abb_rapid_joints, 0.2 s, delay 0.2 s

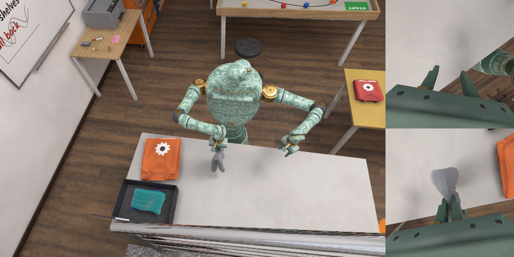R joints 106 19 -85 93 -125 118 35, 479 -49 310, 8 0 -100, -1 -100 0, 9. L joints 81 80 -65 116 134 -113 23, 402 371 260, 5 -16 -99, -76 -64 6, 51. Torso joints 346. Base. Camera 1208 56 1766, -51 -18 -85, -19 98 -9
T_ROB_R: MoveAbsJ [105.9,19.3,-85.4,93.2,-124.8,118.1,35.3], vmax, fine, tool0;
T_ROB_R: g_MoveTo 8.5;
T_ROB_L: MoveAbsJ [80.6,79.7,-64.7,115.5,134.1,-112.6,23.2], vmax, fine, tool0;
T_ROB_L: g_MoveTo 50.5;
Set_torso [346.1];
Set_base [0.0,0.0,0.0];

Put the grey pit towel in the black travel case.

T_ROB_R: MoveAbsJ [111.7,19.9,-87.2,83.6,-122.3,120.1,24.2], vmax, fine, tool0;
T_ROB_R: g_MoveTo 4.3;
Set_base [0.2,0.0,0.0];
